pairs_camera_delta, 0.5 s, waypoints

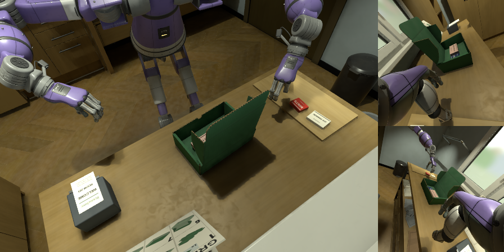R -317 -41 726, 26 61 75, 95 -3 -31, 42, tips 15 18 124, 21 75 125, 4 75 125, -12 76 121. L 332 -134 835, 9 59 80, 52 -71 47, 67, tips 15 -6 125, 23 -87 125, 6 -88 125, -10 -41 66. Base. Camera 722, -9 -60 -79

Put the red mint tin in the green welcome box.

R: position x=+0 y=+0 z=+0 grip=+1 thumb thumb_x=+0 thumb_y=+0 thumb_z=+0 index index_x=+0 index_y=+0 index_z=+0 middle middle_x=+0 middle_y=+0 middle_z=+0 ring ring_x=+0 ring_y=+0 ring_z=+0 | L: position x=+94 y=+5 z=-1 rotation rx=+3.0 ry=+20.9 rz=+28.7 thumb thumb_x=+0 thumb_y=+0 thumb_z=+0 index index_x=+0 index_y=+0 index_z=+0 middle middle_x=+0 middle_y=+0 middle_z=+0 ring ring_x=+0 ring_y=+0 ring_z=+0 | base forward=+0 left=+0 turn_left=+0.0
